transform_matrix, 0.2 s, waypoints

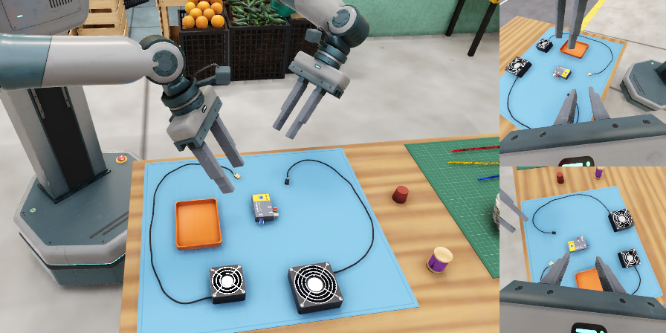R 782 -4 115, 42 22 -88, 47 -88 0, 64. L 764 192 107, -7 -66 -75, -100 10 1, 30. Camera 1165 -406 667, -46 55 -69, 74 67 4
right matrix: 0.777 0.471 0.418 0.782 0.416 -0.882 0.221 -0.004 0.473 0.003 -0.881 0.115; gripper: 0.064
left matrix: -0.069 -0.995 -0.068 0.764 -0.748 0.097 -0.656 0.192 0.660 0.006 -0.751 0.107; gripper: 0.030

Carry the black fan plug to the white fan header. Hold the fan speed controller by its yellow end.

right matrix: 0.831 0.071 0.551 0.798 0.062 -0.997 0.035 0.023 0.552 0.005 -0.834 0.096
left matrix: 0.093 -0.990 0.101 0.783 -0.665 -0.138 -0.734 0.176 0.741 0.001 -0.672 0.087
